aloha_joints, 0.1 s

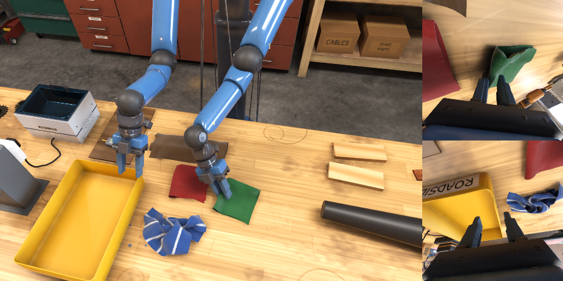R joints 0 32 82 -3 -84 5, 720 -231 1016, 50 -6 -87, 10 100 -1, 48. L joints -25 46 35 -36 -73 23, 703 61 907, 38 44 -81, 8 86 50, 22. Torso joints 739. Camera 1181 131 1799, -61 -13 -78, -16 99 -4
[-0.438, 0.800, 0.611, -0.622, -1.275, 0.398, 0.23, 0.006, 0.560, 1.429, -0.053, -1.469, 0.082, 0.51, 0.739]

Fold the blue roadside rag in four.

[-0.436, 0.803, 0.609, -0.616, -1.275, 0.394, 0.23, 0.006, 0.560, 1.429, -0.053, -1.469, 0.082, 0.51, 0.739]
